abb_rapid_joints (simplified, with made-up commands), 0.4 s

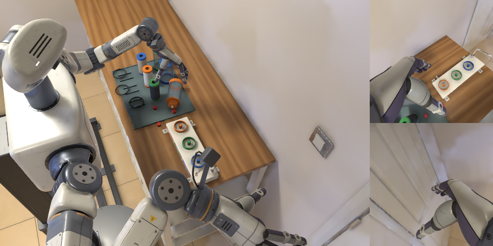R joints 57 109 -20 129 57 -81 131, 435 -504 666, 88 0 -48, 6 -99 12, 96, tips 15 -12 123, 21 106 124, 4 106 125, -13 107 122, -28 104 102. L joints 26 42 -9 117 67 -95 30, 477 227 314, -26 -34 -90, -95 25 18, 96, tips 15 12 123, 21 -106 124, 4 -106 125, -13 -107 122, -28 -104 102. Torso joints 899. Base. Camera 183 -637 1269, 23 54 -81, 93 -37 1
T_ROB_R: MoveAbsJ [56.5,108.9,-20.4,129.1,57.3,-80.6,130.8], v10, fine, tool0;
T_ROB_R: g_MoveTo 96.0;
T_ROB_R: Set_thumb [14.9,-12.0,123.1];
T_ROB_R: Set_index [21.1,105.6,124.2];
T_ROB_R: Set_middle [3.9,106.3,125.3];
T_ROB_R: Set_ring [-12.6,106.7,121.6];
T_ROB_R: Set_little [-28.1,104.4,102.2];
T_ROB_L: MoveAbsJ [25.6,42.4,-8.7,117.4,66.6,-94.8,29.9], v10, fine, tool0;
T_ROB_L: g_MoveTo 96.0;
T_ROB_L: Set_thumb [15.0,12.0,123.1];
T_ROB_L: Set_index [21.1,-105.6,124.2];
T_ROB_L: Set_middle [4.0,-106.2,125.3];
T_ROB_L: Set_ring [-12.6,-106.9,121.5];
T_ROB_L: Set_little [-28.2,-104.4,102.2];
Set_torso [898.5];
Set_base [0.0,0.0,0.0];

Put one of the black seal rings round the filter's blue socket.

T_ROB_R: MoveAbsJ [56.5,108.9,-20.4,129.2,57.2,-80.7,130.8], v10, fine, tool0;
T_ROB_L: MoveAbsJ [7.9,46.2,6.4,115.4,75.7,-92.4,-4.4], v300, fine, tool0;
